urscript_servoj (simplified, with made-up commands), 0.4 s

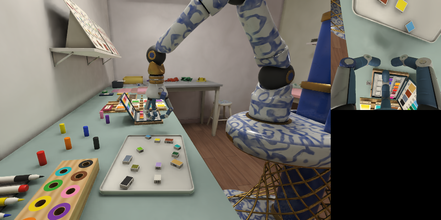R joints -23 34 -35 105 26 48 -11, 513 -38 53, 1 0 -100, 97 -24 1, 26, tips 0 -21 133, 18 11 133, -18 10 133. Torso joints 449. Base. Camera 503 592 277, -4 -96 -29, -100 4 0
servoj([-0.3946, 0.5923, -0.6184, 1.8395, 0.4468, 0.8434, -0.1980])
rq_move(208)
set_thumb([0.000, -0.021, 0.133])
set_index([0.018, 0.011, 0.133])
set_middle([-0.018, 0.010, 0.133])
set_torso([0.449])
set_base([0.000, 0.000, 0.0000])

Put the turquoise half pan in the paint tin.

servoj([-0.6646, 0.5511, -0.7157, 1.9605, 0.4979, 0.8066, 0.2031])
rq_move(207)
set_thumb([0.000, -0.022, 0.132])
set_middle([-0.019, 0.010, 0.133])
set_base([0.000, 0.000, 0.0001])
